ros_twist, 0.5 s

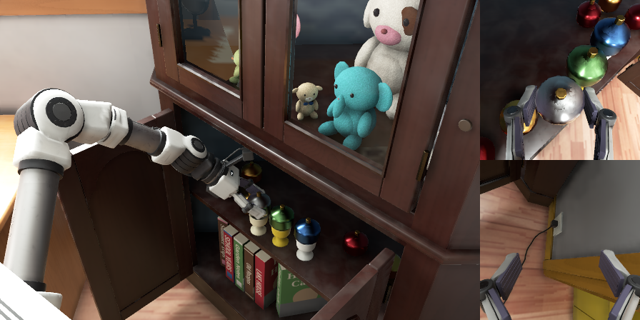R 488 -297 17, 58 39 -71, 80 -42 43, 96. L 629 426 94, 61 -41 -68, -56 -83 0, 59. Camera 154 -244 867, 42 67 -62, 84 -55 -2

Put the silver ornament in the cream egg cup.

right_twist: {linear: {x: 0.000, y: 0.000, z: 0.000}, angular: {x: 0.00, y: 0.00, z: 0.00}}
right_gripper: {position: 0.096}
left_twist: {linear: {x: -0.001, y: -0.001, z: -0.012}, angular: {x: 0.00, y: 0.00, z: 0.00}}
left_gripper: {position: 0.054}
